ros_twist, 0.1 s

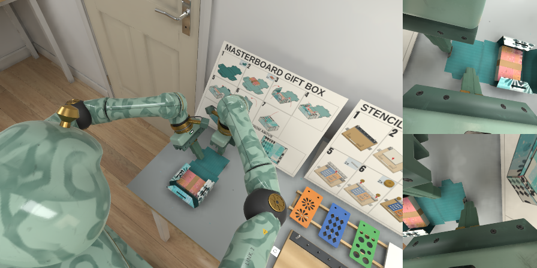R 603 -13 20, -7 -1 -100, 100 0 -7, 0. L 541 35 19, -1 -56 -83, -100 -1 1, 0. Base. Camera 176 -185 748, 49 30 -82, 59 -81 6

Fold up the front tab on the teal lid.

right_twist: {linear: {x: -0.007, y: -0.011, z: 0.053}, angular: {x: 0.15, y: 0.13, z: -0.01}}
right_gripper: {position: 0.000}
left_twist: {linear: {x: 0.011, y: 0.020, z: 0.050}, angular: {x: 0.30, y: 0.22, z: 1.07}}
left_gripper: {position: 0.000}
cmd_vel: {linear: {x: 0.000, y: 0.000}, angular: {z: 0.00}}
